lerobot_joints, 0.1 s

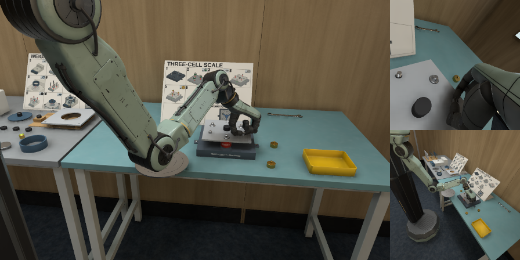R joints -24 23 92 -25 -85 37, 683 189 914, 2 -1 -100, 95 -30 2, 1, tips 22 40 129, 25 68 131, 8 52 79, -13 50 70. Torso joints 675. Base. Camera 19 -536 1405, 47 77 -44, 86 -52 0
{"j1.pos": -24.0, "j2.pos": 23.2, "j3.pos": 91.8, "j4.pos": -24.8, "j5.pos": -85.2, "j6.pos": 37.0, "grip.pos": 1, "thumb_x.pos": 21.8, "thumb_y.pos": 40.3, "thumb_z.pos": 128.7, "index_x.pos": 24.9, "index_y.pos": 68.0, "index_z.pos": 130.7, "middle_x.pos": 8.4, "middle_y.pos": 52.3, "middle_z.pos": 79.0, "ring_x.pos": -13.4, "ring_y.pos": 49.6, "ring_z.pos": 70.0, "t1.pos": 674.7, "forward.pos": 0.0, "left.pos": 0.0, "turn_left.pos": 0.0}

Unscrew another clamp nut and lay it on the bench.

{"j1.pos": -19.7, "j2.pos": 20.9, "j3.pos": 95.4, "j4.pos": -12.6, "j5.pos": -79.6, "j6.pos": 18.1, "grip.pos": 0, "thumb_x.pos": 22.2, "thumb_y.pos": 43.1, "thumb_z.pos": 127.6, "index_x.pos": 25.4, "index_y.pos": 64.5, "index_z.pos": 129.3, "middle_x.pos": 8.4, "middle_y.pos": 53.2, "middle_z.pos": 78.3, "ring_x.pos": -13.4, "ring_y.pos": 50.5, "ring_z.pos": 69.0, "t1.pos": 674.7, "forward.pos": 0.0, "left.pos": 0.0, "turn_left.pos": 0.0}
